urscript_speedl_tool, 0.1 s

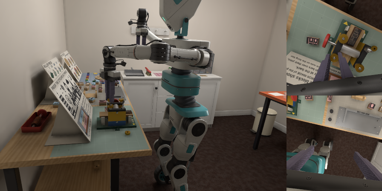R -14 130 1394, 0 100 0, -29 0 96, 128. L -168 358 1008, 0 100 0, 71 0 -71, 25. Base. Camera 1327, 2 31 95, 100 -5 0

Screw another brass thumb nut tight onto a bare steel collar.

speedl(in_tool([0.000, 0.000, 0.000, 0.00, 0.00, 0.00]), a=5) # right
rq_move(0) # right
speedl(in_tool([0.000, 0.000, 0.000, 0.00, 0.01, 2.30]), a=5) # left
rq_move(255) # left
set_base([0.000, 0.000, 0.00])
